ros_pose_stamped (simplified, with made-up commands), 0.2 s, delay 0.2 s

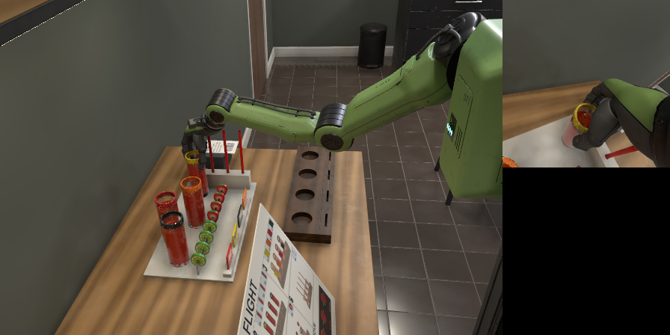R 672 -413 969, 14 11 -98, 62 -78 0, 63, tips 15 8 124, 24 86 126, 6 86 125, -10 40 66. Base. Camera 360 652 1644, 12 -83 -55, -99 -10 -6
pose: {position: {x: 0.6719, y: -0.4125, z: 0.9685}, orientation: {x: -0.940, y: -0.329, z: -0.086, w: 0.030}}
gripper: {position: 0.0627}
thumb: {thumb_x: 0.0153, thumb_y: 0.0083, thumb_z: 0.1244}
index: {index_x: 0.0238, index_y: 0.0861, index_z: 0.1257}
middle: {middle_x: 0.0062, middle_y: 0.0859, middle_z: 0.1254}
ring: {ring_x: -0.0104, ring_y: 0.0402, ring_z: 0.0661}
base: {forward: 0.0000, left: 0.0000, turn_left: 0.000}

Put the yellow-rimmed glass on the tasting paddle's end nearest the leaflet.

pose: {position: {x: 0.6722, y: -0.4134, z: 0.9678}, orientation: {x: -0.940, y: -0.328, z: -0.086, w: 0.031}}
gripper: {position: 0.0529}
thumb: {thumb_x: 0.0153, thumb_y: 0.0133, thumb_z: 0.1244}
index: {index_x: 0.0238, index_y: 0.0821, index_z: 0.1257}
middle: {middle_x: 0.0062, middle_y: 0.0808, middle_z: 0.1254}
ring: {ring_x: -0.0104, ring_y: 0.0402, ring_z: 0.0660}
base: {forward: -0.0001, left: 0.0000, turn_left: 0.000}
